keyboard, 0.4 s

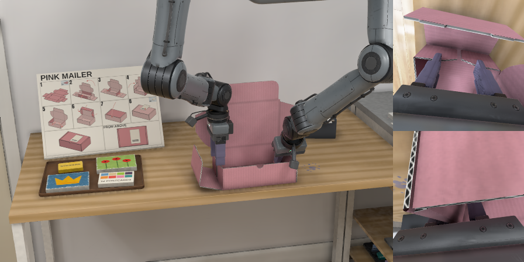R 260 812 1759, -10 80 60, -98 3 -19, 30. L 48 765 1694, -1 100 0, -18 0 98, 60. Base. Camera 1585, -1 37 93, 100 2 0

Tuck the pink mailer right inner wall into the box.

R> d1 r12 x14
